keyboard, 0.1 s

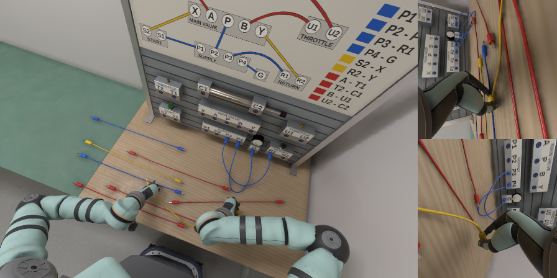R 184 746 122, 55 82 -15, 26 1 97, 2, tips 12 30 104, 13 52 106, 6 38 55. L -154 797 222, -29 82 50, -86 2 -51, 6, tips 12 -27 104, 13 -54 106, 5 -37 62. Base. Camera 809, 9 86 50, 99 -11 0

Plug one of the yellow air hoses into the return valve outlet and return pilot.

R> x2 L> d1 x6 thumb 0 -1 0 index 0 2 0
